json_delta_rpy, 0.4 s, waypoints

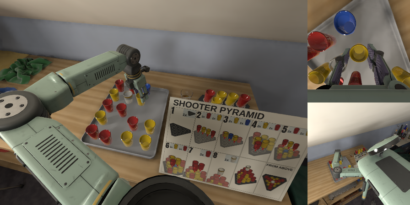R 727 191 65, 15 -8 -98, -52 -86 -1, 46. Base. Head 12 48. Camera 233 16 585, 66 14 -74, 21 -98 0

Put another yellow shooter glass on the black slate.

{"arm": {"position": {"x": 0.2, "y": -2.1, "z": 42.2}, "rotation": {"roll": 0.0, "pitch": 0.0, "yaw": 0.3}, "grip": 0.32}, "base": {"forward": -0.1, "left": 0.1, "turn_left": 0.0}}
